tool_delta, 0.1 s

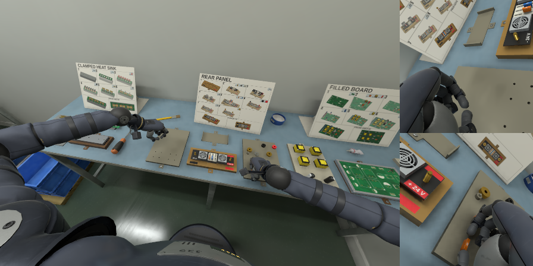R 250 612 278, 0 100 0, 12 0 99, 13, tips 18 27 106, 17 67 108, 6 43 74, -10 40 66, -22 39 59. L -203 533 422, 0 100 0, -82 0 -57, 0, tips 18 -37 107, 19 -56 108, 6 -43 74, -10 -40 66, -22 -39 60. Base. Camera 1427, 0 76 66, 100 0 0

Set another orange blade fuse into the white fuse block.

R500500500500500500493t500504500i501494500m500501500r500500499l500500500 L500500500t500500500i499500501m500500500r500500499l501500499 B500500500
